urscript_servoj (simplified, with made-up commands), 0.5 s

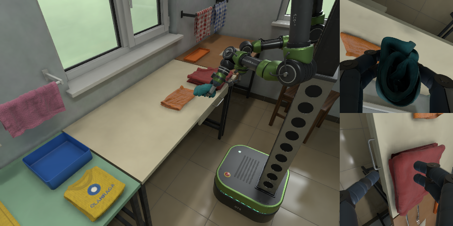R joints -25 -23 102 2 -82 25, 348 -130 286, 59 0 -81, 81 -1 59, 55, tips 0 -37 145, 12 35 146, -12 35 146. L joints -28 -25 111 -38 -95 -38, 349 185 343, 42 0 -91, -25 96 -12, 23, tips 0 20 145, 12 -20 147, -12 -20 147. Torso joints 842. Base. Camera -40 1116 979, 46 -64 -62, -82 -57 -3
right: servoj([-0.4360, -0.4082, 1.7834, 0.0340, -1.4389, 0.4352])
right: rq_move(144)
right: set_thumb([0.000, -0.037, 0.145])
right: set_index([0.012, 0.035, 0.146])
right: set_middle([-0.012, 0.035, 0.146])
left: servoj([-0.4896, -0.4280, 1.9300, -0.6700, -1.6620, -0.6549])
left: rq_move(209)
left: set_thumb([0.000, 0.020, 0.145])
left: set_index([0.012, -0.020, 0.147])
left: set_middle([-0.012, -0.020, 0.147])
set_torso([0.842])
set_base([0.000, 0.000, 0.0000])

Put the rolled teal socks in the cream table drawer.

right: servoj([-0.4377, -0.4079, 1.7834, 0.0339, -1.4393, 0.4370])
right: rq_move(143)
right: set_thumb([0.000, -0.036, 0.145])
right: set_middle([-0.012, 0.035, 0.147])
left: servoj([-0.4881, -0.4288, 1.9306, -0.6700, -1.6607, -0.6558])
left: rq_move(208)
left: set_thumb([0.000, 0.021, 0.145])
left: set_index([0.012, -0.020, 0.146])
left: set_middle([-0.012, -0.019, 0.147])
set_base([-0.017, -0.006, -0.0001])
